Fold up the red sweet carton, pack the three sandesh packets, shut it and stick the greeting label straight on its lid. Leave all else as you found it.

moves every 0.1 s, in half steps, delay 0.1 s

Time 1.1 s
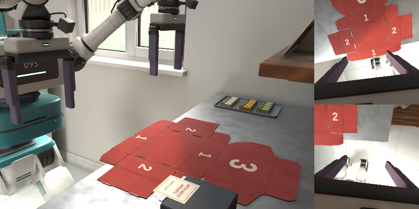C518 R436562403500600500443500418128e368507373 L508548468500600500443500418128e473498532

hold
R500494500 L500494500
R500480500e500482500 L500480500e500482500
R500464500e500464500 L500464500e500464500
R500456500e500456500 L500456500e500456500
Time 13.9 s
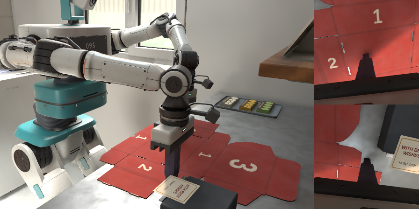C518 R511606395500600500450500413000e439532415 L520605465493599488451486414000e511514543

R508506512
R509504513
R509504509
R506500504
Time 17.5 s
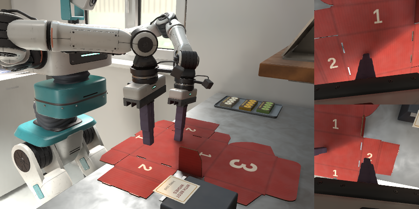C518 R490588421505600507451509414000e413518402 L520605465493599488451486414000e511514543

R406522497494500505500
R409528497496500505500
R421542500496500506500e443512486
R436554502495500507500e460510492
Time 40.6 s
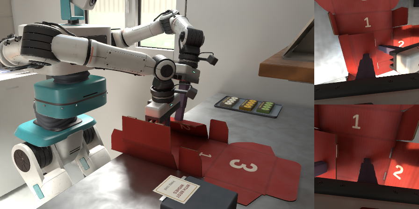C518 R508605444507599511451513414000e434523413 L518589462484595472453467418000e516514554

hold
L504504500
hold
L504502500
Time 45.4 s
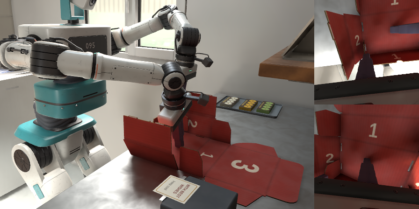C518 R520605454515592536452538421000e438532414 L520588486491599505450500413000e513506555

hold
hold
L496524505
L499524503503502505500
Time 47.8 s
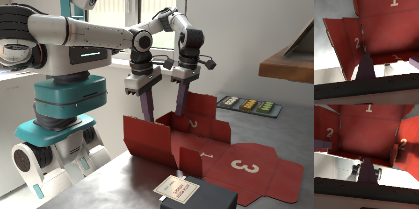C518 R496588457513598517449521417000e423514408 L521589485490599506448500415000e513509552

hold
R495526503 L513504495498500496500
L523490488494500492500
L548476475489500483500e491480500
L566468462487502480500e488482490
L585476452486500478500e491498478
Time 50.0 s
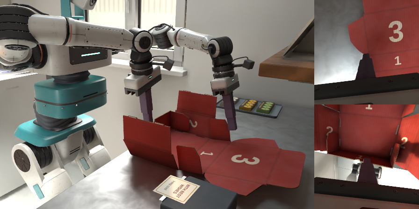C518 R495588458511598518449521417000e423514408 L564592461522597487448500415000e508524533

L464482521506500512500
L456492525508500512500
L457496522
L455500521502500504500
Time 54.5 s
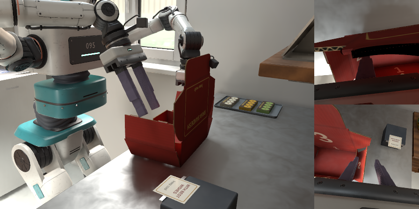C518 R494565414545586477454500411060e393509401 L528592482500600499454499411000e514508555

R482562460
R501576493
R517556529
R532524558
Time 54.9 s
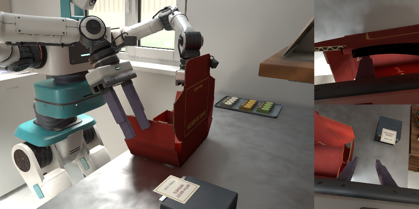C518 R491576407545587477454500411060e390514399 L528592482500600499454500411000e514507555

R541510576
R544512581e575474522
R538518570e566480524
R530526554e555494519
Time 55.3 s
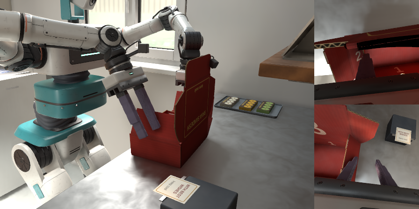C518 R498580422544587477454500411060e404511402 L528592482500600499454499411000e514507555

R522538538496498502500e548502516
R515548524491498505493e549504517
R508558512490500507500
R504564503490500507488
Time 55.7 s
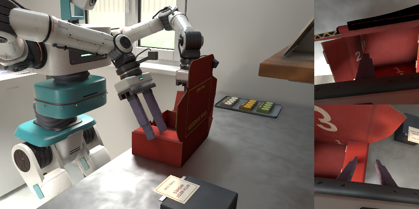C518 R503586430543586473454495411059e415510406 L529591483501600499454500411000e514507555

R499564494
R495552487503500501489
R494530483512500496500
R494510483514500493461
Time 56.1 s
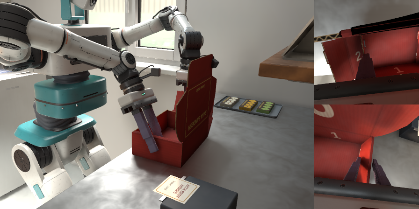C518 R503598431542586471454492411039e420514406 L529591483501600499454500411000e514507555

R496496488511500495500
R499488494
R499490494
R499492494
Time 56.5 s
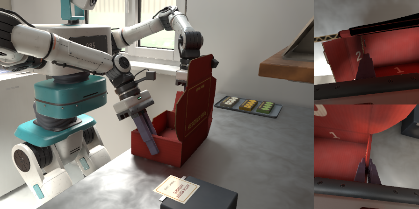C518 R502599429545586476455499411008e415516403 L528591482501600499454499411000e514507555

hold
hold
R499506494 L505506504501500502500
R499514494 L504486503497498504500
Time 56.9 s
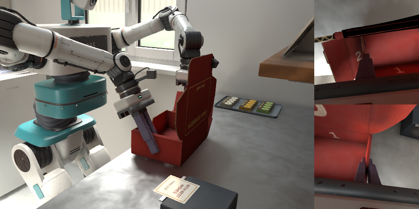C518 R502598430544586476454498411008e415516404 L528591482500600499454499411000e514507555

R499512494 L500464491493496504500e497484511
R498504496 L492446471488498506500e493482504
L482456444486498507500e492494484
L473476422484498508500e491508464
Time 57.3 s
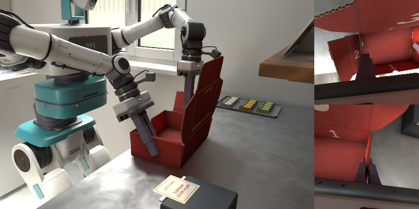C518 R502600429545586477454500411008e414517403 L527582476496599490456489411000e513505555

L464490408484500508500e489516452
L462494405484500508500e486520446
L463498402484500508500e481524442
L463500402485500506500
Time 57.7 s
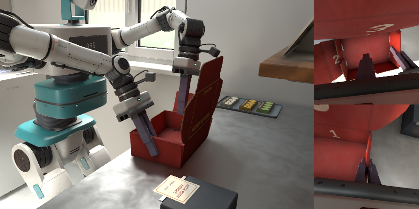C518 R502600429545586477454500411008e414517403 L519580456489597479457476413000e509509543

L464502404487500505500
L465506406490500503500
L468512411492500502500
R500504500501500502509 L470518421492500502500
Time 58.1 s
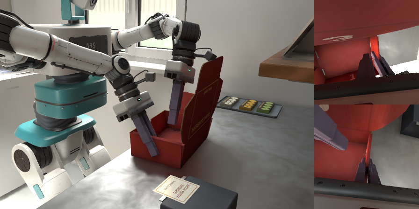C518 R502600429545586477454500411008e414517403 L511581437486595473458469415000e504515531

L481526445
L490536467496500502500
R500508500 L497538486
R500514500 L502536495
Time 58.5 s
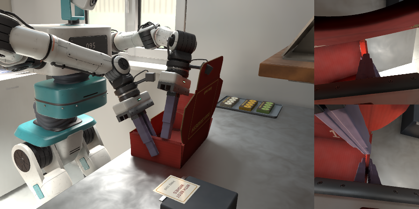C518 R502600429545586477454500411009e414517403 L507587427484594469459465416000e495524519

R500520500 L502540499
R500524500 L501546497
R500522500 L501546497504500498500
hold
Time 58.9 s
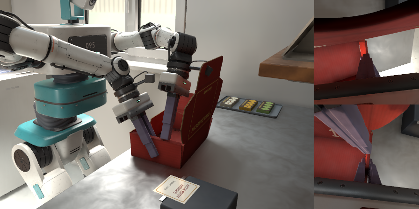C518 R502601429545586477454500411009e414518403 L507587427484593467459463416000e496525520

R502516499
hold
hold
hold
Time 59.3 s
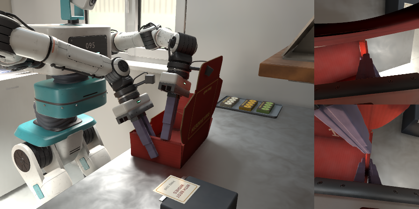C518 R502601429545586477454500411009e414518403 L507587427483593467459463416000e496525520

hold
R502516499 L501550497
R502520499 L501554497
L501556497
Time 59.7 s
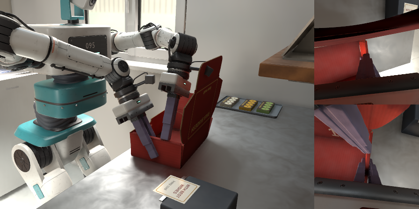C518 R502601429545586477454500411010e415518403 L507587427483593467459463417000e497525520

hold
hold
R502514499501500502490 L499528494
R502510499 L498500496506502495500
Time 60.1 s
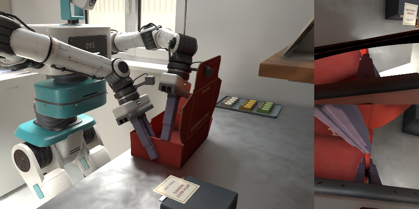C518 R502602429545586477454500411010e414519403 L507588427483593468459464416000e496525520

L504476516507502492500
L514454540505502488500
L532456571507500483500e538424566
L540472590509498482500e538424579
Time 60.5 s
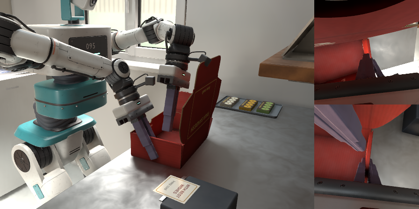C518 R502602429545586477454500411009e415518403 L511580436492596472455471415000e501514528

L540480596511498481500
L541480598510500479510
L542480595505498475509
L542480595501496472513
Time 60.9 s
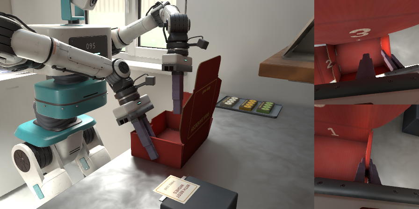C518 R502602429545586477454500411009e415518403 L519576454506597477453482414000e506504541

L540480594501496472500e496438583
L540480594501496470511e488442581
L541480593501496470500e483450581
R499508498 L542480595501496470514e479458578
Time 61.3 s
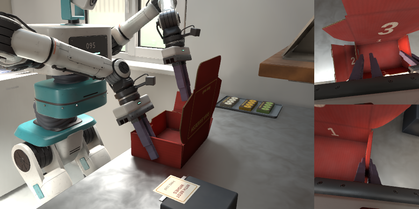C518 R502602429545586477454500411009e415518403 L529570478531592476453493412019e504488566

L544482594501496475500e486474582
L543486593502498481516e506502589
L544494590e523532596
L544504585502498499511e526548595
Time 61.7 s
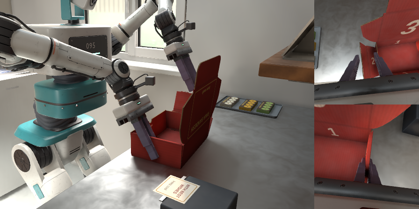C518 R502602429545586477454500411009e415518403 L537567496544586476454499411049e503485581

L540530574e530562579
L529552552502500499500e525554552
L506564512e520530503
L485560472e517510458
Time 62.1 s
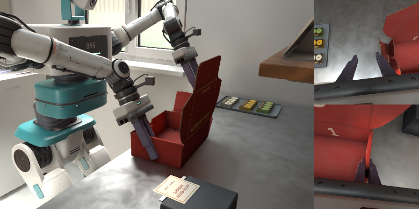C518 R502602429545586477454500411009e414518403 L544575510545586477454500411060e509497598

L468532438e512492427
L461502419e503482413
L457496412e498482404
L451514408e497494403
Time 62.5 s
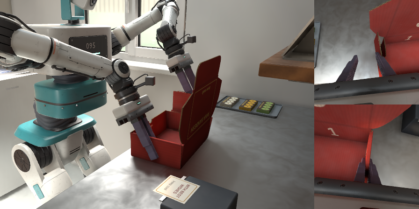C518 R502602428545586476454500411009e415518403 L538578496545586478455500410059e511496585

L464524422e495502417
L473526444
L479534459502502499500
L487548475509502495493
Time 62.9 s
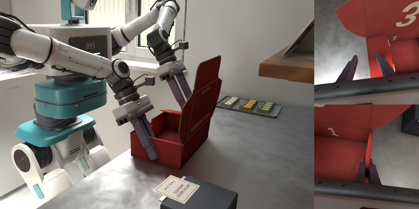C518 R502602428545586476454499411009e414518403 L530583482545587478455501411059e510496566

L495554489511502495500
L500558500511500495488
L505558506
L508548512498500501490
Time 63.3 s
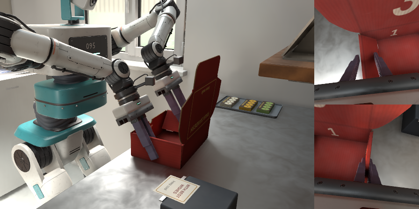C518 R502602428545586476454500411009e414518403 L528595479549586484455510411048e510500555

L507528514490500507500
L507508514487500509462
L506494508489500505500
L506488508
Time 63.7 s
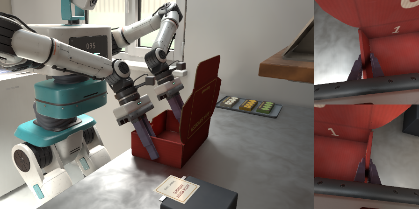C518 R502602429545586477454500411009e415518403 L529599481545587477454500411017e513504559

hold
hold
L502496499
hold
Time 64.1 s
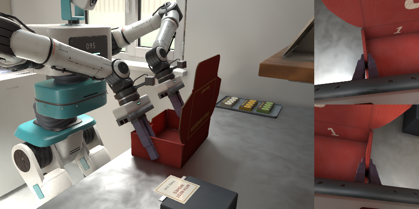C518 R502602429546586477454501411009e414519403 L530598482545587478454501411008e513503561

R500500500500500500500
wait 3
R500502500500500500521
hold
hold
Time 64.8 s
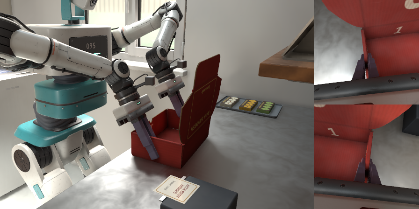C518 R502602429546586478454501411009e414519402 L530598482545587478454501411008e513503561

hold
hold
hold
R500498500
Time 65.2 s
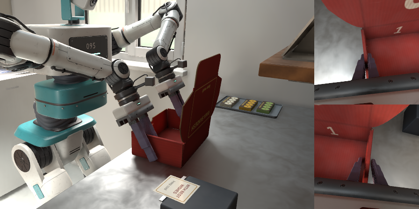C518 R502602429546586478454501411030e414519402 L530598482545587477455500411008e513503561

R502486499499500503500 L500506500
R504470498 L500512500
R505442497 L500510500
R505414497
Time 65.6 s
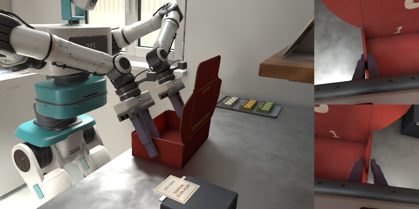C518 R503595428545587477454500411030e413516403 L530599482545586477454500411008e514504561

R507408505502500504500
R511420517507500505500 L500504500
R518446536514498511500
R527470553522494516493e541484524
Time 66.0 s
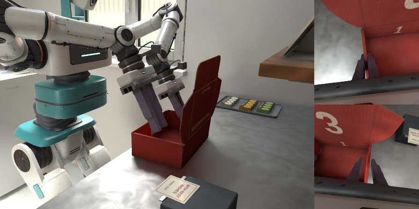C518 R505578432541590483454503411030e414509406 L530599482545586477455500411008e514504561

R538490570527492518500e558496529
R544498576529494517484
R549506583526496516500
R556512586524496512494
